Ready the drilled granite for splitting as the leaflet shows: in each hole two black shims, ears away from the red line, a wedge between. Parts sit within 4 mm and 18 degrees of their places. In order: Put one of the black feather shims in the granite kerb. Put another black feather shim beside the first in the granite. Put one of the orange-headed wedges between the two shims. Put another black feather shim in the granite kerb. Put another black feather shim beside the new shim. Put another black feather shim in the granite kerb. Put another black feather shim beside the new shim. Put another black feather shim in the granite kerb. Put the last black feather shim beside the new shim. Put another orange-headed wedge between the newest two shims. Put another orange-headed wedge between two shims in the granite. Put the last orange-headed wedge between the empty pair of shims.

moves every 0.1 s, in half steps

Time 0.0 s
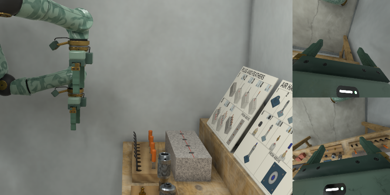C510 R446553579499600499497501600110e409484519 L429606668500600501496499600110e357562662

hold
Le500502518
L500498500e499502547
R498498501 Le500500572
R498498501 Le503496581
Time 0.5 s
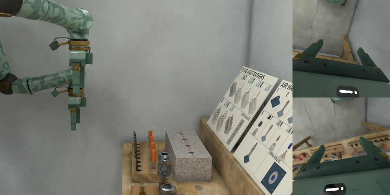C510 R446553579499600499497501600110e409484519 L429606668500600501496499600110e357563671

Le508490583
Le511482584
Le517474586
Le522468583
L498496501e525464575
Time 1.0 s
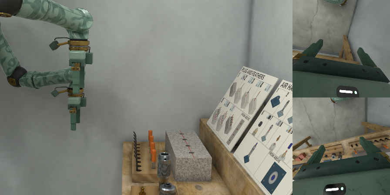C510 R446553579499600499497501600110e409484519 L429606668500600501496499600110e361558692

L498474501e523468558
L498452501e518476536
L500442500
L500500500
hold
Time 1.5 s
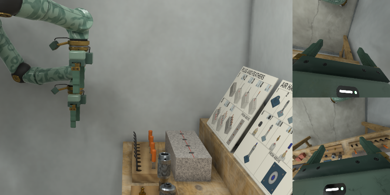C510 R446553579499600499497501600110e409484519 L429603668500600501496499600110e363554698

hold
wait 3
B502500500
B504499498
L500500500 B506499496
B508498495
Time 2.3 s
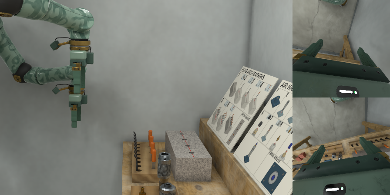C510 R447553578499600499497501600110e410484519 L430603667500600500497500600110e365554698

B511498494
B514498493
B516497492
B518496491
B520496489
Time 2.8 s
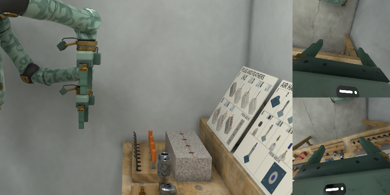C510 R454553574499600499500501600110e415484515 L439603663500600500499500600110e375554696

B522496488
B523496488
B525496487
B526495486
B528495485
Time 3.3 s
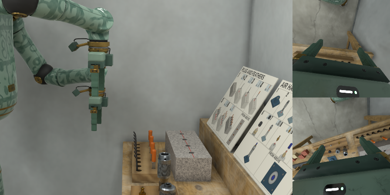C510 R465553566499600499505501600110e423484509 L454603656500600500504500600110e392554692

B529495485
B529495484
B530494484
B531494484
B531494483
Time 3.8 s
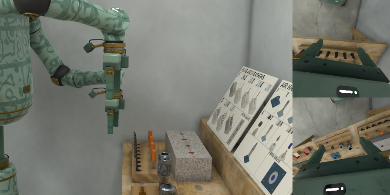C510 R476553557499600499510501600110e433484501 L470603647500600500509500600110e412554685

B531494483
B531494484
B530495484
B530495484
B529495484
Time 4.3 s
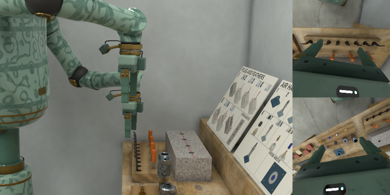C510 R490553544499600500516501599110e442484493 L490603635500600500516500599110e432554677

B528494485
B527495486
B526495486
B524496487
B522496488
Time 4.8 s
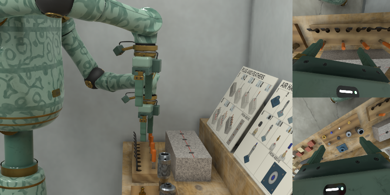C510 R500553534499600500521501598110e450484485 L504603625500600500520500598110e450554670

B520496489
B518496490
B516497491
B515498493
B512498494
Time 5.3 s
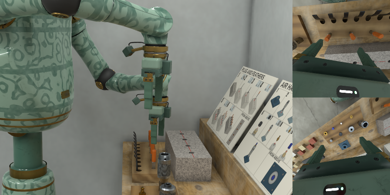C510 R507553526499600500525501597110e455484479 L515603616500600500524499597110e461554664

B509498495
B507499496
B505499497
hold
hold
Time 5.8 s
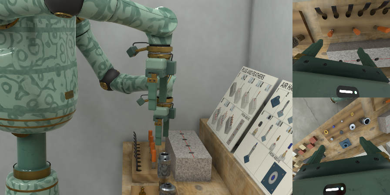C510 R510553523499600500526501597110e456484477 L519603613500600500526500597110e465554662

hold
L481500489500492500460
L462502474500486500460
L439506459500480500460
L426508450500478500460
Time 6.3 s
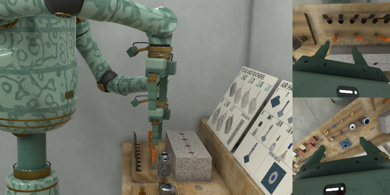C510 R510553523499600500526501597110e456484477 L512603609500600500517499599070e462556660

L419512447500476500500
L428514451500476500500
L446516464500478500500
L466516477500482500500
L484510490500490500500
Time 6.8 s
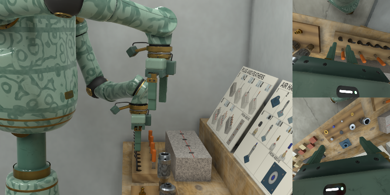C510 R509553523499600500526501597110e456484477 L496607598501600501497500600030e453561655

L494504496
hold
L500500500
L500504500
L501524502
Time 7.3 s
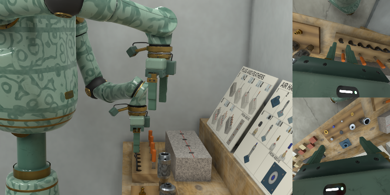C510 R509553523499600500526501597110e456484477 L495609597501600500495500600030e452562655

L499542503
L498542501
L498530501
hold
L500504500
